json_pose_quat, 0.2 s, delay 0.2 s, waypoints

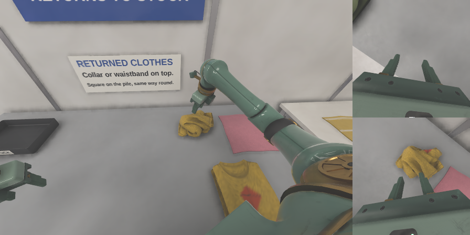R 517 -375 193, 29 -3 -96, 30 -95 12, 40. L 474 252 179, 25 0 -97, 0 -100 0, 60. Base. Head -30 42. Camera 140 -42 578, 64 -37 -67, -50 -87 0
{"right": {"position": [0.517, -0.375, 0.193], "rotation": [0.037, 0.976, 0.161, 0.145], "gripper": 0.040}, "left": {"position": [0.474, 0.252, 0.179], "rotation": [0.000, -0.992, -0.002, -0.126], "gripper": 0.060}, "base": [0.000, 0.000, 0.000], "head": [-0.523, 0.733]}

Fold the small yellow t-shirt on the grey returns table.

{"right": {"position": [0.525, -0.450, 0.176], "rotation": [0.071, 0.946, 0.309, 0.073]}, "left": {"position": [0.474, 0.253, 0.179]}, "base": [0.000, 0.000, 0.001], "head": [-0.521, 0.733]}
